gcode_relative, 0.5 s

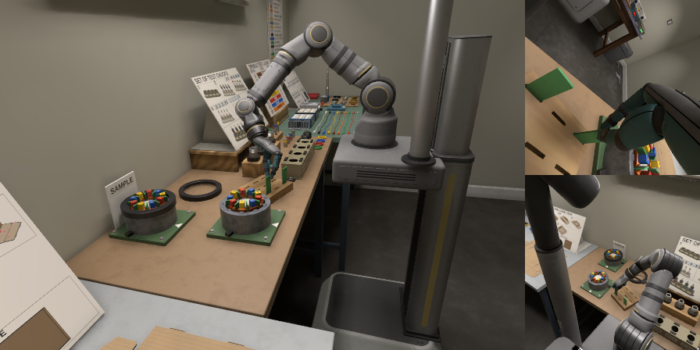R 349 260 903, 4 30 -95, -91 40 9, 0, tips 13 32 104, 15 43 105, 6 37 59. Base. Camera 76 1114 1274, 30 -87 -38, -95 -31 -5

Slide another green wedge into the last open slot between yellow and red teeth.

G91 G1 X-1.0 Y3.5 Z71.9 A0.0 B0.0 C-0.3 S0.0
M100 (middle) 0.0 -0.1 -3.1
